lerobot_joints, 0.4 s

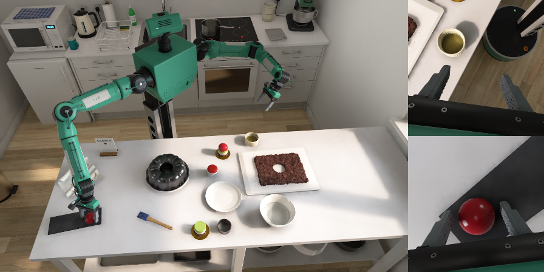R joints 27 98 -77 83 84 -29 61, 321 -825 26, 16 -29 -94, -89 -46 -1, 75. L joints 63 62 -62 96 108 -91 -82, 547 334 221, -19 -46 -87, -92 40 -1, 80. Torso joints 796. Base. Camera 1311 -909 1443, -50 47 -73, 71 71 -2
{"right_j1.pos": 26.9, "right_j2.pos": 98.3, "right_j3.pos": -77.0, "right_j4.pos": 83.2, "right_j5.pos": 83.9, "right_j6.pos": -29.3, "right_j7.pos": 61.1, "right_grip.pos": 69, "left_j1.pos": 63.2, "left_j2.pos": 62.5, "left_j3.pos": -61.9, "left_j4.pos": 95.7, "left_j5.pos": 108.0, "left_j6.pos": -90.7, "left_j7.pos": -82.4, "left_grip.pos": 73, "t1.pos": 796.1, "forward.pos": 0.0, "left.pos": 0.0, "turn_left.pos": 0.0}

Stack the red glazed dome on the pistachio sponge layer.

{"right_j1.pos": 26.8, "right_j2.pos": 98.0, "right_j3.pos": -77.0, "right_j4.pos": 83.0, "right_j5.pos": 83.7, "right_j6.pos": -29.2, "right_j7.pos": 61.2, "right_grip.pos": 66, "left_j1.pos": 63.2, "left_j2.pos": 62.5, "left_j3.pos": -61.9, "left_j4.pos": 95.7, "left_j5.pos": 108.0, "left_j6.pos": -90.7, "left_j7.pos": -82.4, "left_grip.pos": 73, "t1.pos": 796.1, "forward.pos": 0.0, "left.pos": -0.1, "turn_left.pos": 0.0}
